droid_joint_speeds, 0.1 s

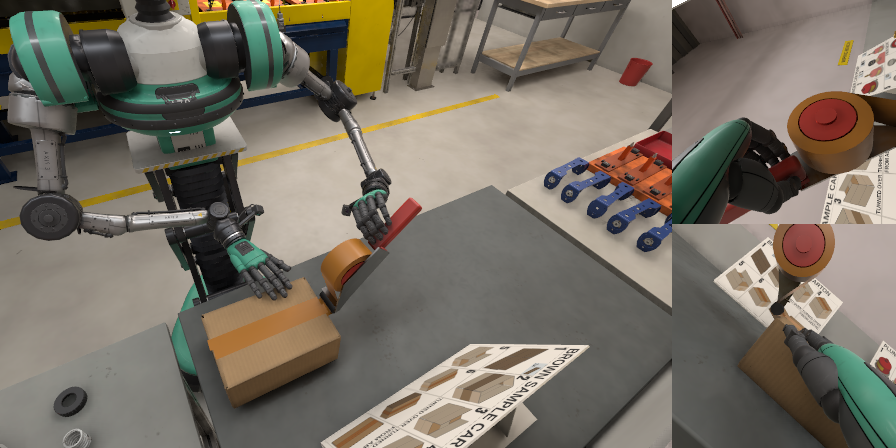R joints 35 22 -95 100 -36 -69 94, 380 72 42, 49 12 -86, 83 24 50, 30, tips 55 104 74, 27 144 97, 4 153 102, -18 145 97, -40 123 86. L joints -12 52 -5 102 5 32 -3, 508 287 251, 97 -14 -20, -3 75 -67, 16, tips 20 -36 124, 21 -68 125, 4 -66 124, -12 -65 119, -28 -66 109. Torso joints 410. Base. Camera 900 -62 796, -61 37 -70, 46 88 7

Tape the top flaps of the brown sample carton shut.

[0.00, 0.01, 0.00, 0.01, -0.01, 0.00, 0.01, 0.85, 0.000, 0.000, 0.000, 0.000, 0.000, 0.000, -0.006, 0.009, 0.001, 0.000, 0.000, 0.000, 0.000, 0.000, 0.000, 0.00, -0.05, 0.00, -0.04, 0.04, 0.03, 0.01, 0.99, 0.000, 0.000, 0.000, 0.010, -0.007, 0.008, 0.000, 0.000, 0.000, 0.000, 0.000, 0.000, 0.000, 0.000, 0.000, 0.001, 0.000, 0.000, 0.00]
